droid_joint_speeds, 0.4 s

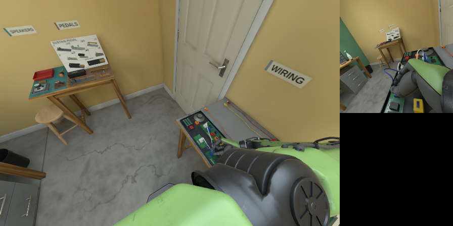R joints -59 67 83 52 98, 197 -369 48, 1 81 -58, 100 1 2, 0, tips 18 37 124, 18 54 125, 7 44 71, -10 41 63. Torso joints 752. Base. Head -29 52. Camera 115 -34 699, 55 -30 -78, -48 -88 0

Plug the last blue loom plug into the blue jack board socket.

[0.01, 0.00, 0.01, -0.02, 0.00, 1.00, 0.000, 0.000, 0.000, 0.000, 0.000, 0.000, 0.000, 0.000, 0.003, 0.000, 0.001, 0.004, 0.007, 0.000, 0.000, 0.000, 0.00, 0.00]
